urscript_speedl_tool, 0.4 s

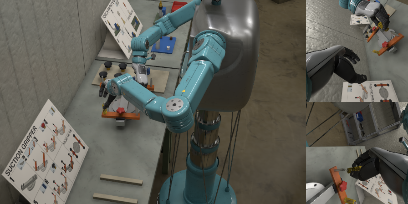R -63 1133 1459, -32 94 -11, 31 0 -95, 12, tips 15 33 124, 24 60 126, 6 60 125. L -188 1046 1302, -42 91 5, 19 15 -97, 52, tips 16 -13 125, 24 -80 125, 6 -80 125. Base. Camera 2167, 1 63 78, 100 -1 0

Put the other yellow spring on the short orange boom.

speedl(in_tool([0.002, 0.013, 0.011, 0.00, 0.00, -0.04]), a=5) # right
rq_move(255) # right
set_thumb([0.000, 0.000, 0.000]) # right
set_index([0.000, 0.000, 0.000]) # right
set_middle([0.000, 0.000, 0.000]) # right
speedl(in_tool([0.000, 0.000, 0.000, 0.00, 0.00, 0.00]), a=5) # left
rq_move(116) # left
set_thumb([0.000, 0.000, 0.000]) # left
set_index([0.000, 0.000, 0.000]) # left
set_middle([0.000, 0.000, 0.000]) # left
set_base([0.000, 0.000, 0.000])
